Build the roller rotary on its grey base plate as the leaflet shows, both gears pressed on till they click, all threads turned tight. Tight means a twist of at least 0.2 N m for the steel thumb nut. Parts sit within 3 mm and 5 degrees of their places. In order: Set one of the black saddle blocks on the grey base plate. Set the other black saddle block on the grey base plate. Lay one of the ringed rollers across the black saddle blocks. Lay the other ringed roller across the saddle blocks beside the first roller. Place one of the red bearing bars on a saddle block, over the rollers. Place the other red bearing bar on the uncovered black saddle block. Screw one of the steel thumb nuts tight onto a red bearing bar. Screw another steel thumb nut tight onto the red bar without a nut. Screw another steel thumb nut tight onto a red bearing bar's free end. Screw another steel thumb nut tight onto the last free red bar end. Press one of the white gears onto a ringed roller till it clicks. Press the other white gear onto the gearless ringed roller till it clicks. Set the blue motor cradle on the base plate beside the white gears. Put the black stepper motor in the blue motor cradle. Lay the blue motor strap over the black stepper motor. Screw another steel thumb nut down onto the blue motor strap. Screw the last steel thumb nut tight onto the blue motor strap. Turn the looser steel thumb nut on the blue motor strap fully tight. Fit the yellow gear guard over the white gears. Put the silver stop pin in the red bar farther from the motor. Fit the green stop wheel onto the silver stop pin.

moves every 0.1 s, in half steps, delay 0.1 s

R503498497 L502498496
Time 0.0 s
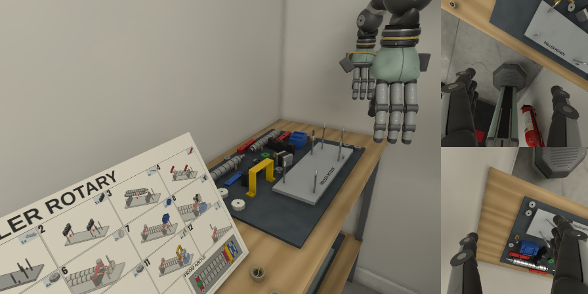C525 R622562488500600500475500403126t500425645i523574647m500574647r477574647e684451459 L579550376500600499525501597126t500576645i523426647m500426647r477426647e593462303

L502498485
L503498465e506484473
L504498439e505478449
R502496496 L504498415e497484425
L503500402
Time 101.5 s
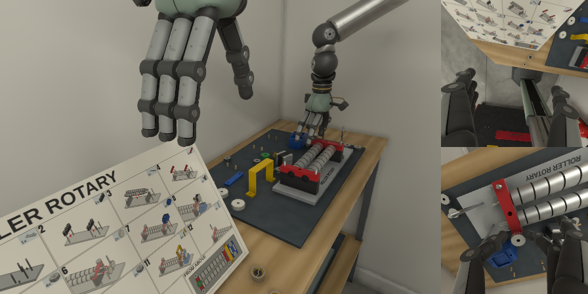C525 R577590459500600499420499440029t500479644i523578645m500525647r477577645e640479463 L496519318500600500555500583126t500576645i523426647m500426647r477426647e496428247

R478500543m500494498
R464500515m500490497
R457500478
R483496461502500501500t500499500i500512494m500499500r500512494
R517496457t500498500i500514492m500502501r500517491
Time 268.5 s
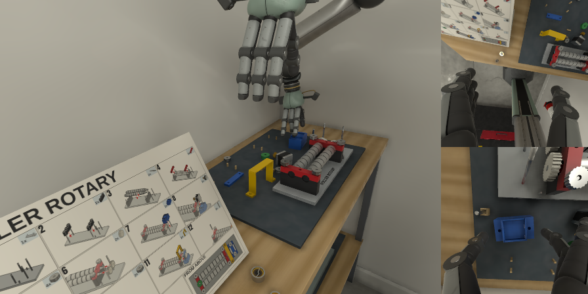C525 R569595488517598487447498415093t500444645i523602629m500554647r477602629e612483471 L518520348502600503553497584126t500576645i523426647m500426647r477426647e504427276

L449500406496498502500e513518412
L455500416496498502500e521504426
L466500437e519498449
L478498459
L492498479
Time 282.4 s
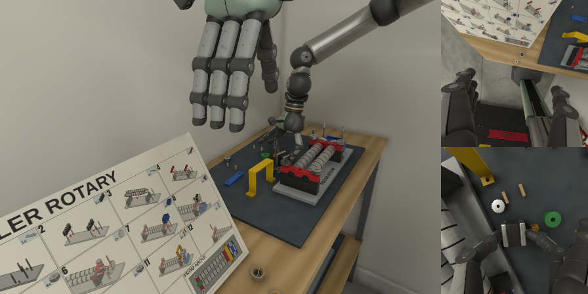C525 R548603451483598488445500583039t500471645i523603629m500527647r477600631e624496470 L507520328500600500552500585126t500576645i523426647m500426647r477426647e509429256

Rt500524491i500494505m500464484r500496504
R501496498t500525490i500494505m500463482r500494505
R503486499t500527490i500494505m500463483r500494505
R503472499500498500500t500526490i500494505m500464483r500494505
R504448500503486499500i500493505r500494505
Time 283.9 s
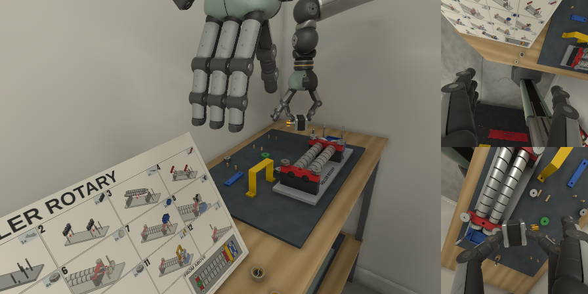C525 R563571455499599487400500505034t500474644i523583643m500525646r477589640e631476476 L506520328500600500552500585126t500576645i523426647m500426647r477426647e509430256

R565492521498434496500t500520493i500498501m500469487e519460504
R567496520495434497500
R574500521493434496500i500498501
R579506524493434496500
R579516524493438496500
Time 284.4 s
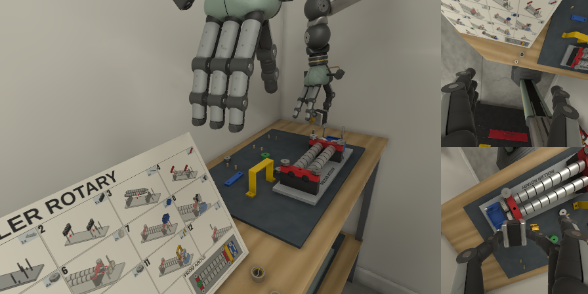C525 R581570461510599487416501446034t500474644i523580645m500525646r477589640e639468477 L506520328500600500552500585126t500576645i523426647m500426647r477426647e509429256

R560544517495458497500
R531568507497480498500
R511562502 L499500497
R501542498
R499518497e488504500
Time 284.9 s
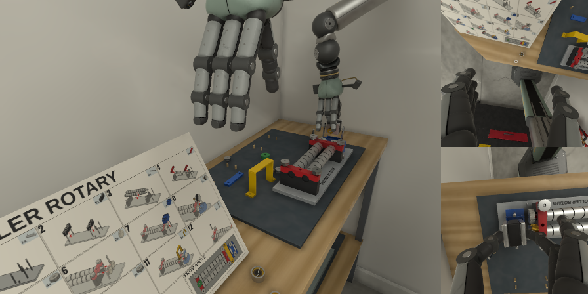C525 R593584465517598487438500422034t500474644i523579645m500525646r477589640e642474477 L507520328500600500552500585126t500576645i523426647m500426647r477426647e509429256

Re493498500
hold
hold
hold
R502502497495502504500
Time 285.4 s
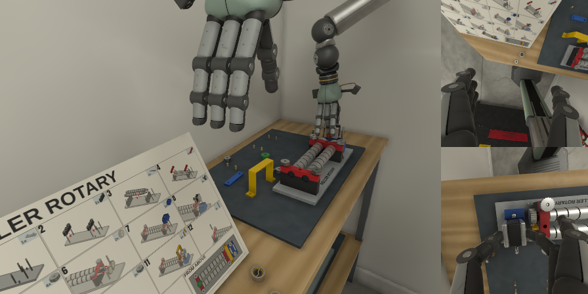C525 R593585465516598487438500422034t500474644i523579645m500525646r477589640e641473477 L507520328500600500552500585126t500576645i523426647m500426647r477426647e509430256

R502506497490502508500
R504506498492502505500
R504502498
R500502496
R499504497
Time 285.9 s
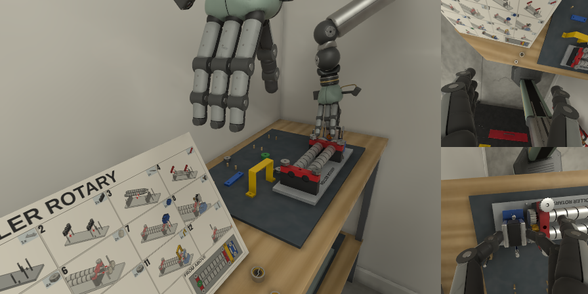C525 R593587465513597482437494423034t500474644i523579645m500525646r477589640e644474477 L507520328500600500552500585126t500576645i523426647m500426647r477426647e509430256

R501506498
R503506499
R503506499
R501506498
hold
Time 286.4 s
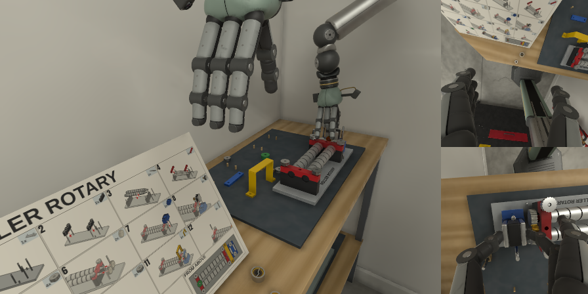C525 R593590465513597482437494423034t500474644i523579645m500525646r477589640e643476477 L507520328500600500552500585126t500576645i523426647m500426647r477426647e509430256

R501500498
hold
hold
R501498498
hold
hold
hold
R501496498
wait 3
R501498498t500514496m500477492
Rt500504499m500493498
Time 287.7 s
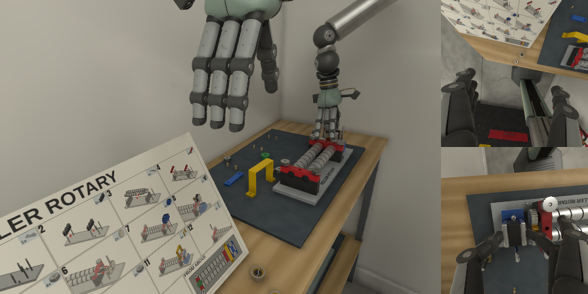C525 R593590465513597482437494423034t500473644i523579645m500525646r477589640e643476477 L507520328500600500552500585126t500576645i523426647m500426647r477426647e509430256

Rt500499500m500501500
hold
Rt500499500
Rt500499500m500500499
Rt500497500m500502500
Rt500495500m500504500
hold
Rt500498500i500510495r500506496
R502496497t500499500i500514492r500507495
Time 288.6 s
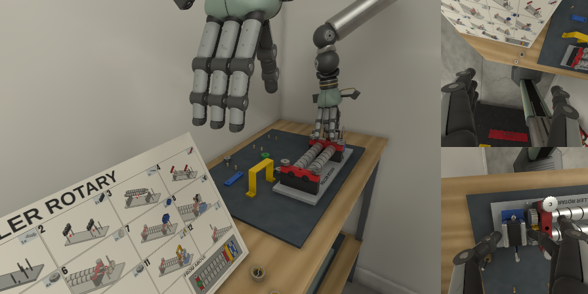C525 R593590465513597482437494423045t500468645i523579645m500531646r477589640e643476477 L507520328500600500552500585126t500576645i523426647m500426647r477426647e509430256

R504482498i500513492
R499464497i500509494r500506495
R486444492i500509493r500505496
R465438484502500501500t500497500i500508493m500503500
R430452469502500504500t500494500i500505496m500506500r500504497
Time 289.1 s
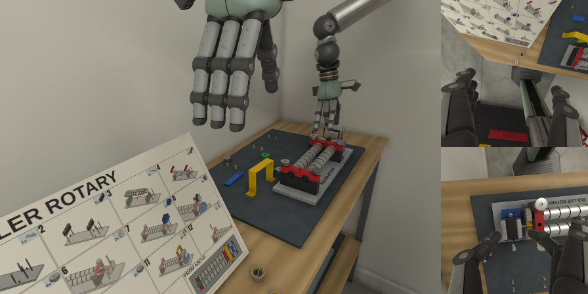C525 R591581464513598482437494423046t500467644i523597634m500531646r477597634e644473477 L507520328500600500552500585126t500576645i523426647m500426647r477426647e509430256

R399472455502500504500t500490500m500509500r500504496
R387486450505500503500t500488500m500511500r500504496e393500491
R386494452505500503500t500488500i500504496m500512500e391500483
R388496453506498506500t500487500m500512500r500502498e395500476
R387496450506498506500t500488500m500512500
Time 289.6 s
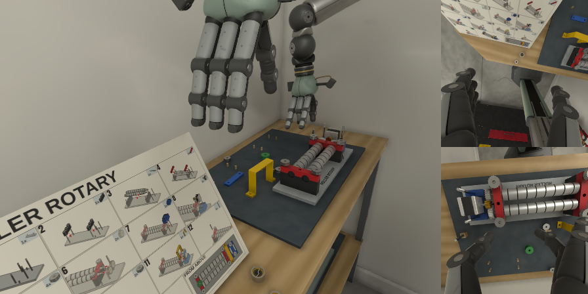C525 R563576453510599486437495422072t500455645i523600631m500544646r477599633e624472475 L506521328500600500552500585126t500576645i523426647m500426647r477426647e509430256

R392498451506500506500
R390500450506498506500i500503498r500505496
R391500452508498507500t500497500
R388502453506500509500i500504496
R394516455506500506500i500502498
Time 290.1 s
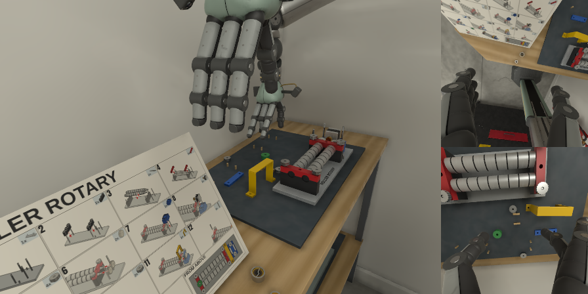C525 R532576440505600492438497421092t500445645i523601631m500554646r477600631e596474464 L506520328500600500552500585126t500576645i523426647m500426647r477426647e509430256

R402536457506498506500r500502498
R415562463506498506500e419538413
R432582470506498506500
R448592478506500506500r500503498
R464590485504500505500
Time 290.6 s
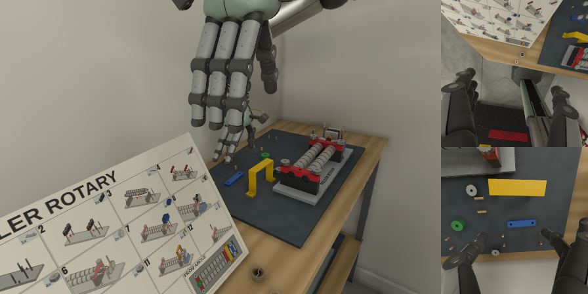C525 R507594430501600497439498421093t500444645i523603629m500554646r477601631e571486438 L506520328500600500552500585126t500576645i523426647m500426647r477426647e509430256

R479570492r500502498
R490544497502498504500
R498520499
hold
hold
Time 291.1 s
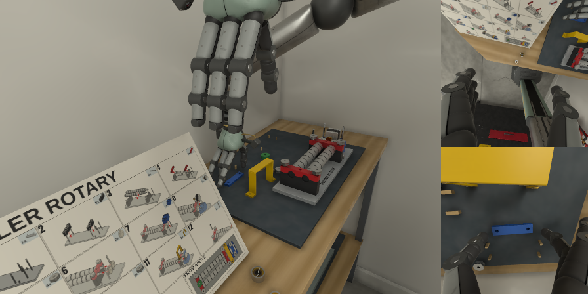C525 R503605429499600499440498420093t500444645i523603629m500554646r477603629e568494428 L506520328500600500552499585126t500576645i523426647m500426647r477426647e509430256

R504498500
R504500500
R503510502502502501500
R504520505
R505524503
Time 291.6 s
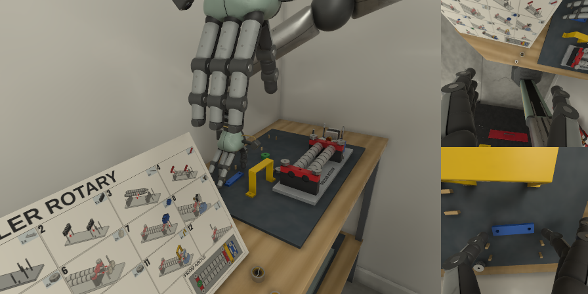C525 R503607429499600499439499421093t500444645i523603629m500554646r477603629e568495428 L506520328500600500552499585126t500576645i523426647m500426647r477426647e509430256

R504520505501500503500
R505512503
hold
hold
hold
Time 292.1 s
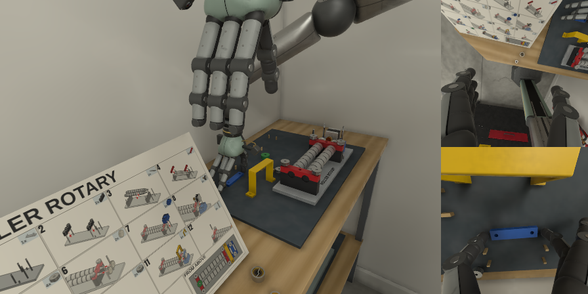C525 R503610430498600500439499421093t500444645i523603629m500554646r477603629e568498424 L506520328500600500552499585126t500576645i523426647m500426647r477426647e509430256

hold
R506502501500500500500t500502500m500498500
Rt500505500m500494500
Rt500508500
R504502500t500505500
Rm500493501
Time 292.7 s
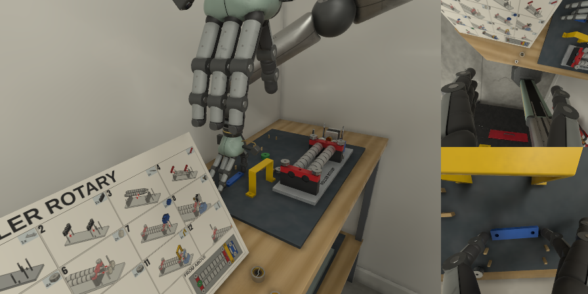C525 R503610430499600500439500421091t500446644i523603629m500554646r477603629e567498424 L506520328500600500552499585126t500576645i523426647m500426647r477426647e509430256

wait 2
Rt500504501
Rt500505501
Rm500494500
hold
Rt500505500
Rm500494501
hold
Rt500502501i500499501r500499501
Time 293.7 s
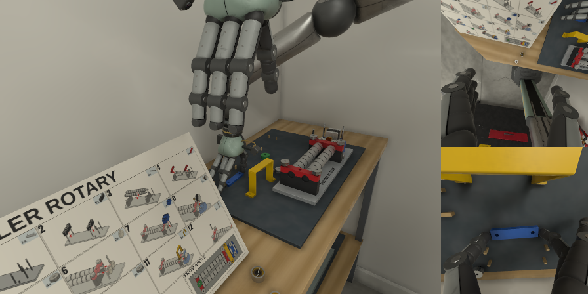C525 R503610430499600500439499421084t500448645i523603629m500550646r477603629e567498424 L506520328500600500552499585126t500576645i523426647m500426647r477426647e509430256

Rt500503501i500495504m500492501r500495505
Ri500494505r500494505
Ri500494505m500493500r500494505
Rt500504500i500494505m500493500r500495504
Ri500494505r500495504
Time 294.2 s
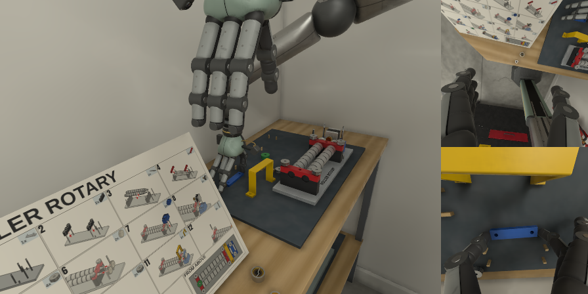C525 R503610430498600500439499421083t500448645i523597633m500549647r477598633e567498424 L506520328500600500552499585126t500576645i523426647m500426647r477426647e509430256

hold
R506500501t500504500i500498501m500493500
R506488501i500501499
R507470500500498500500
R514442504500492500500t500505500i500499501m500494500
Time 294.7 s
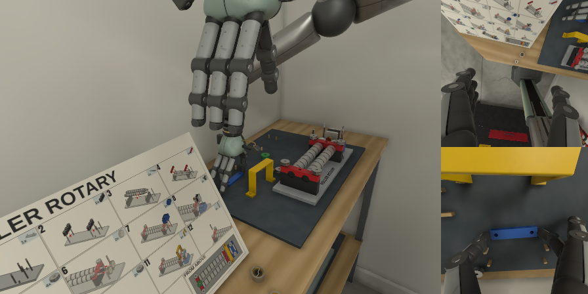C525 R503609430499600500439499421081t500449645i523592638m500547646r477593637e568498425 L506521328500600500552499585126t500576645i523426647m500426647r477426647e509430256

R525422508500484500500
R537404516500474500500e528422578
R550394518500464500500t500504500i500501499
R566400526500456500500
R580418530499452497500
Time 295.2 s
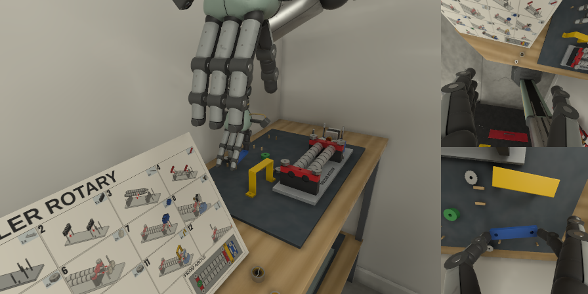C525 R510588433498600501455500411080t500449645i523591638m500547646r477593637e575480445 L506520328500600500552499585126t500576645i523426647m500426647r477426647e509429256

R597440538499448497500i500499500
R608462542501446498500
R613482545501444498500i500497502e585464561
R616494547499442497500e589470554
R616498547498442499500e595476548
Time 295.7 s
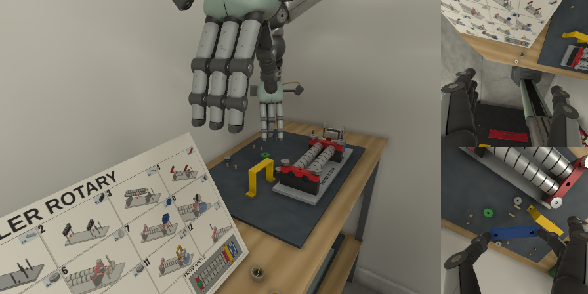C525 R535574442498600501502501400080t500449645i523591638m500547646r477593637e596466465 L506520328500600500552499585126t500576645i523426647m500426647r477426647e509430256

R616500544500444500500e599488541 Le499500506
R616500544501446498500e608504538
R617500543501448498500e613512529
R612498542500450500500e619516521
R614504543501454498500e621518513
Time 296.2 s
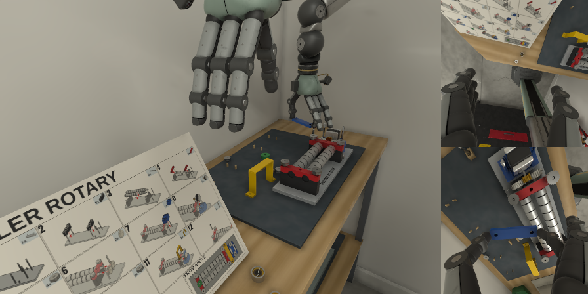C525 R566574454498600500551501414080t500449645i523590639m500547646r477593637e626463476 L506520328500600500552499585126t500576645i523426647m500426647r477426647e509429256

R606508541501460498500e615520504
R593516535501466498500e599524495 Le498502503
R569518525501478498500
R540514515500488500500
R517510506
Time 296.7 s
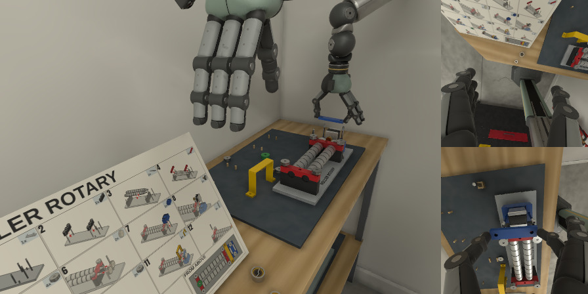C525 R593578465499600500577501437080t500449645i523590639m500547646r477593637e656469476 L507520328500600500552500585126t500576645i523426647m500426647r477426647e509430256

R504502500
hold
hold
hold
hold
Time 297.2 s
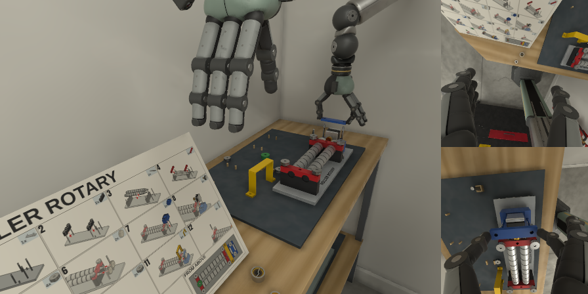C525 R594579465499600499578501438080t500449645i523590639m500547646r477593637e657469476 L506520328500600500552500585126t500576645i523426647m500426647r477426647e509430256

hold
R500498496
hold
hold
R501498498
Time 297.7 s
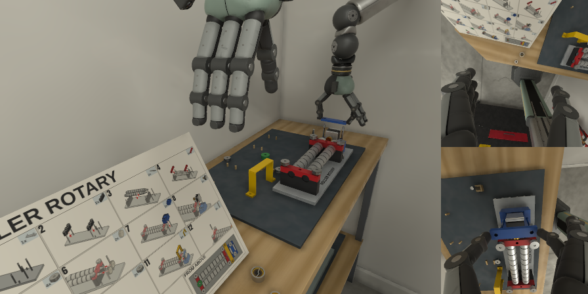C525 R594579465499600499578501437080t500449645i523590639m500547646r477593637e657469476 L507520328500600500552500585126t500576645i523426647m500426647r477426647e509430256

hold
R502500497
R501504494
R501506491
R501506491
R501504494
R502504497
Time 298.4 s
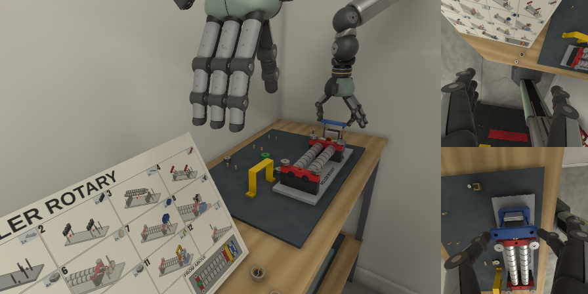C525 R593580464499600499578501438080t500449645i523590639m500547646r477593637e656470476 L507520328500600500552500585126t500576645i523426647m500426647r477426647e509430256

R501506498
R501508498
R501508498
R501510498
R501510498
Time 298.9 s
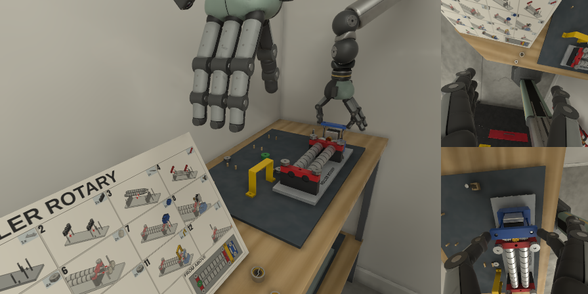C525 R593583464499600499578501437080t500449645i523590639m500547646r477593637e655471476 L507520328500600500552500585126t500576645i523426647m500426647r477426647e509430256

R501510498
R501510498
R501510498499500502500
R501508498
R503506499
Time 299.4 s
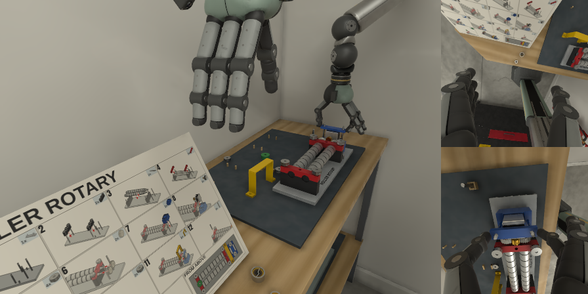C525 R593586464498600499578501438080t500449645i523590639m500547646r477593637e654472476 L507520328500600500552500585126t500576645i523426647m500426647r477426647e509430256

hold
hold
R502500497
R502498497498500499500t500502500m500497500
R502484497t500499500m500501500
R498470496500498500500
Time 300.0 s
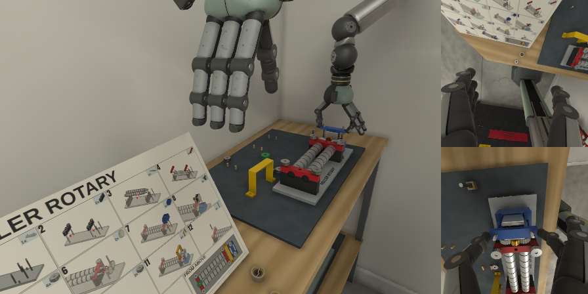C525 R593585464499600498578500438081t500449645i523590639m500547646r477593637e654472476 L507520328500600500552500585126t500576645i523426647m500426647r477426647e509430256

R476462485502484501500t500499500m500501500
R451464473502464504500t500503500i500513490m500497500r500510492
R434474462501448505500t500506500i500509493m500493500r500506495e435482507
R431486460504438505500t500502500i500511491m500498500r500508493e427486505
R430490462506434506500t500504500m500497500
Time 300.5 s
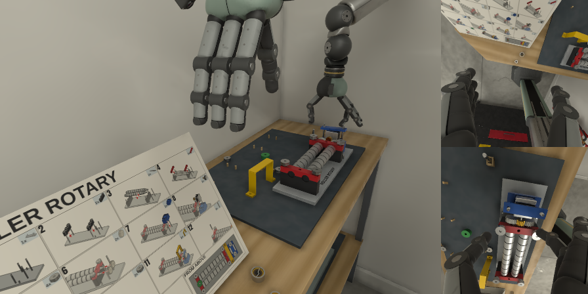C525 R583578458496600499593503463076t500451645i523598633m500544646r477599633e647469477 L507520328500600500552500585126t500576645i523426647m500426647r477426647e509430256

R436496463505434508500t500506500m500495500
R439498465505434508500t500510500m500492500
R444498466506434506500t500510500m500489500
R444498469508434507500t500510500m500488500
R444502469508434507500t500510500m500488500e440494491
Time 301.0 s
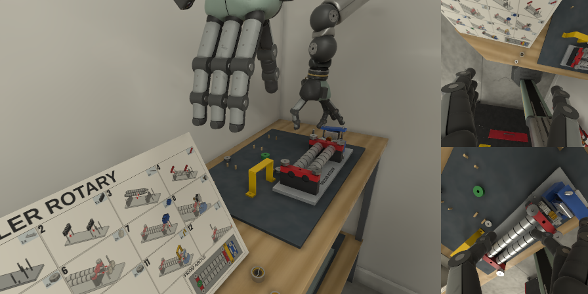C525 R565578449491600500597509525058t500460645i523602629m500536646r477602629e630468477 L507520328500600500552500585126t500576645i523426647m500426647r477426647e509430256

R444508469509434505500t500511500m500495500e433494487
R444512469510434506500t500510500m500495500
R446522470510434506500t500505500m500497500
R450532470510436506500t500501500m500499500
R459548475512434507500t500504499i500497503m500494499r500498502
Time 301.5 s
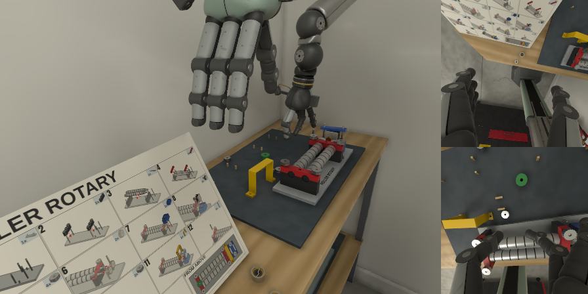C525 R550582441485599501564508577037t500471645i523603629m500526646r477602629e614468473 L506520328500600500552500585126t500576645i523426647m500426647r477426647e509430256

R468562480513436506500t500502500i500500501m500499500r500501500e462548482
R476574485511442505500t500502500m500497500r500500501
R481576489509452505500i500501499m500501500r500501499
R490562494507472504500m500501500
R499544497i500502498r500501499
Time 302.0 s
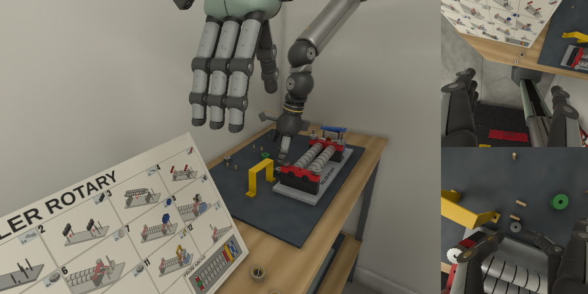C525 R541602437480598502516501599033t500473645i523601631m500524646r477602629e602481467 L506520328500600500552500585126t500576645i523426647m500426647r477426647e509430256

R503520499
hold
hold
hold
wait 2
R502510501
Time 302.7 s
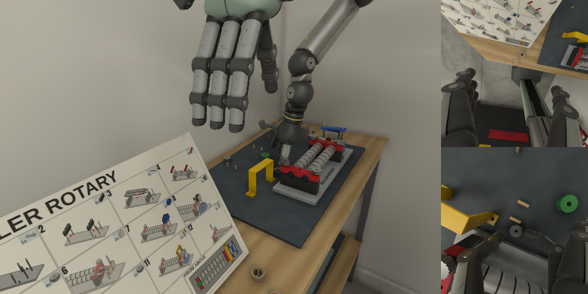C525 R541604437480598503516501599033t500474645i523601631m500524646r477603629e601482466 L506520328500600500552500585126t500576645i523426647m500426647r477426647e509430256

R502520504500498500500
R505524503
R503520502t500502500i500502498m500499500
R502512501502500501500t500505500m500496500
hold
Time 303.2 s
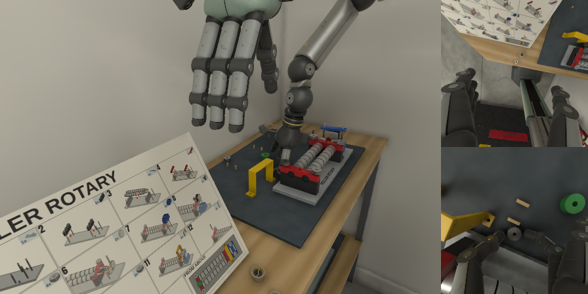C525 R541609438480598502515501599032t500474645i523600631m500524646r477603629e600486465 L506520328500600500552500585126t500576645i523426647m500426647r477426647e509430256

Rt500505500m500496500
Rt500505500m500496500
Rt500505500m500496500
Rt500501500m500500501
Rt500505498i500502499m500493498r500498502
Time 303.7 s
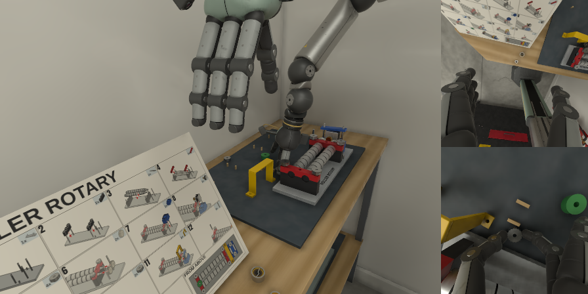C525 R541609437479598503515500599023t500479645i523600632m500519646r477603629e600486465 L506520328500600500552500585126t500576645i523426647m500426647r477426647e509430256

Rt500509496i500498501m500486494r500494505
Rt500512495i500495504m500481492
R503496499i500494505r500494505
R503484499t500512496i500494505m500482493r500494505
R503466499500502500500i500493505r500494505
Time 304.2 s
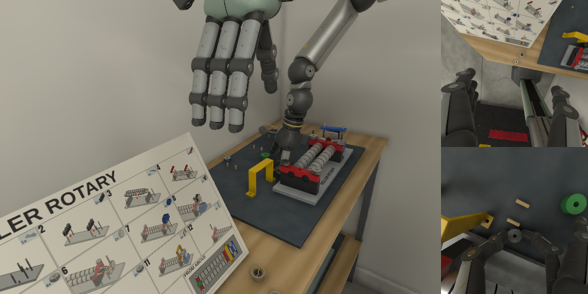C525 R541609438480598503515500599019t500481644i523597634m500518646r477597634e601486465 L506520328500600500552500585126t500576645i523426647m500426647r477426647e509430256

R505442503500506500500i500493505r500493505
R512422507500512500500i500494504
R522402513499524497500i500495503
R532390520499532497500r500497502
R551398536499538497500e556438527
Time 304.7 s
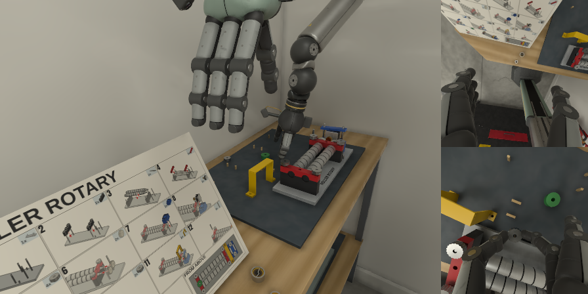C525 R545590440481598505528500596019t500482644i523587641m500518646r477589640e609472471 L506520328500600500552500585126t500576645i523426647m500426647r477426647e509430256

R570416547499540497500i500497501r500497502
R587444557501542498500
R596472565500542500500i500496502r500499500
R600490570500542500500i500495502
R599500567500540500500e612516507
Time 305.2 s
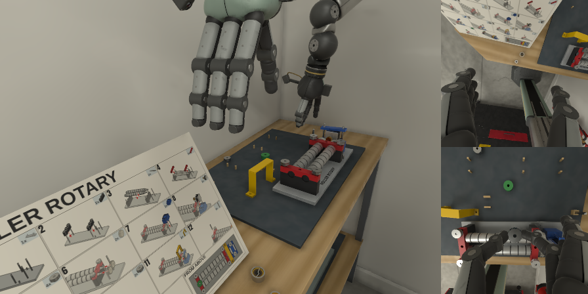C525 R566574454484598512561501579019t500482644i523582643m500518646r477585642e635465477 L507520328500600500552499585126t500576645i523426647m500426647r477426647e509430256

R597506564503534499500i500496502r500497502e608520500
R585510556503526499500r500495502
R561516539502518501500
R536520522502510501500
R514512508501504498500r500497501
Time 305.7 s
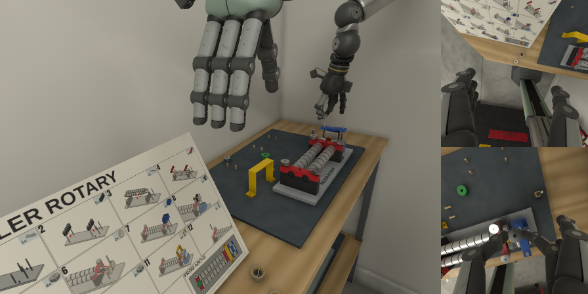C525 R586576468487598516579500561019t500482644i523578645m500518646r477581644e656469476 L507520328500600500552500585126t500576645i523426647m500426647r477426647e509430256

R503504502501502498500
hold
hold
R502498497
R501502494502500501500
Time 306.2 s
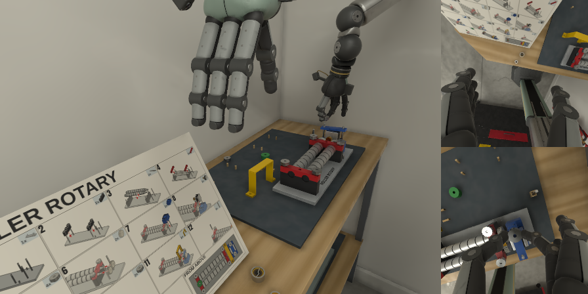C525 R587578470488598517580500560019t500482644i523578645m500518646r477578645e657470476 L506520328500600500552500585126t500576645i523426647m500426647r477426647e509430256

R498506492503500502500
R497506493
R500504496
R501504498
R501506498
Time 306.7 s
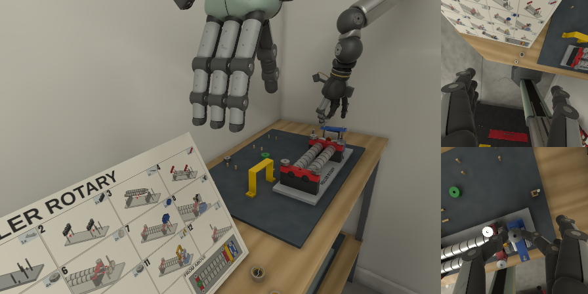C525 R587580469487598518580499560019t500482644i523578645m500518646r477578645e656470476 L506520328500600500552500585126t500576645i523426647m500426647r477426647e509430256

R501506498
R501506498
R501508498
R501508498
R502506497
